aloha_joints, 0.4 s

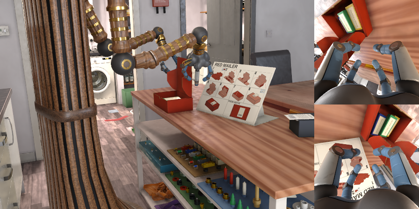R joints 15 -5 -1 115 29 -95 -51, 566 -223 196, 33 41 -85, 64 56 52, 60, tips 0 -40 179, 40 0 179, 0 40 179, -40 0 178. L joints -6 19 10 85 29 -105 -77, 679 108 196, 0 -53 -85, -15 84 -52, 60, tips 0 40 179, 40 0 179, 0 -39 179, -39 0 179. Torso joints 666. Base. Camera -727 -1536 512, 59 77 -24, 79 -62 -5
[-0.103, 0.338, 0.172, 1.490, 0.513, -1.825, -1.347, 0.31, 0.000, 0.040, 0.179, 0.040, 0.000, 0.179, 0.000, -0.039, 0.179, -0.039, 0.000, 0.179, 0.264, -0.093, -0.015, 2.015, 0.503, -1.660, -0.885, 0.31, 0.000, -0.040, 0.179, 0.040, 0.000, 0.179, 0.000, 0.040, 0.179, -0.040, 0.000, 0.178, 0.666, 0.000, 0.000, 0.000]

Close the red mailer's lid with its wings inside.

[-0.152, 0.308, 0.145, 1.538, 0.523, -1.812, -1.303, 0.31, 0.000, 0.039, 0.179, 0.039, 0.000, 0.178, 0.000, -0.039, 0.179, -0.039, 0.000, 0.179, 0.217, -0.073, -0.063, 2.001, 0.485, -1.646, -0.839, 0.31, 0.000, -0.039, 0.178, 0.040, 0.000, 0.179, 0.000, 0.039, 0.179, -0.040, 0.000, 0.179, 0.666, 0.000, 0.000, 0.000]
